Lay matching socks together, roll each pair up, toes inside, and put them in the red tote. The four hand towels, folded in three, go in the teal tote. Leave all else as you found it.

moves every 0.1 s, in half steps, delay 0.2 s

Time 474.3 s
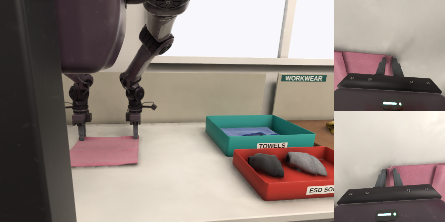C515 R466598491499600500511500401019e493487433 L405598485500600499489501599019e394490419

R502504496502500500497 L498502496500500500497
hold
R502504498502500500497 L500502496500500502497
hold
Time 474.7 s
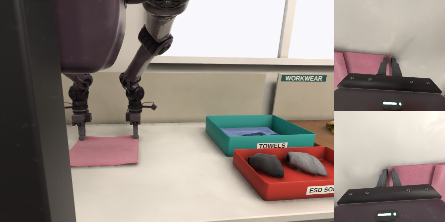C515 R466598491500600500511500401014e493487433 L405598484500600499489501599014e394490419

R502504496500500500497 L498502494502500500497
hold
R502502496500500498497 L498504494500500500497
R502504496 L498502494500500500500
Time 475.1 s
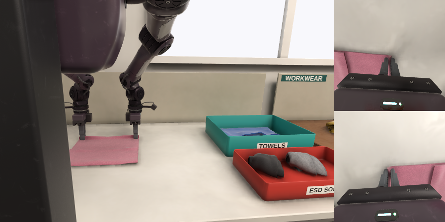C515 R466598491499600500511500401007e493487433 L406598485500600499489501599007e395491419

hold
L498502494
hold
R502504496502500500508 L498502494502500500508
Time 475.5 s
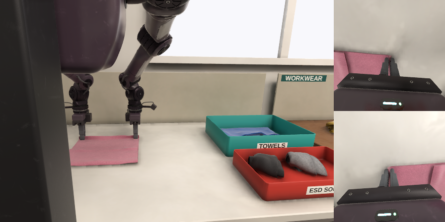C515 R466598491500600500511500401005e492487433 L405598485500600499489501599005e395491419

hold
L498502494500500500500
hold
hold
